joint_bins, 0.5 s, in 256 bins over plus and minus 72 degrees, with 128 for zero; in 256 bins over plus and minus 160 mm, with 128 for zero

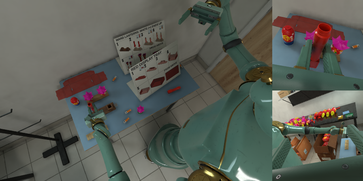R joints 50 53 -5 106 -70 91 -55, 395 -226 595, 4 100 -8, 99 -5 -15, 110. L joints 36 41 -47 79 -141 14 7, 642 259 179, 87 -36 -34, -38 -93 1, 21. Torso joints 428. Base. Camera 290 299 997, 24 -33 -91, -78 -63 3

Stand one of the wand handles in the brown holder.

128 128 128 128 128 128 128 255 124 128 127 125 131 121 128 0 128 128 128 128
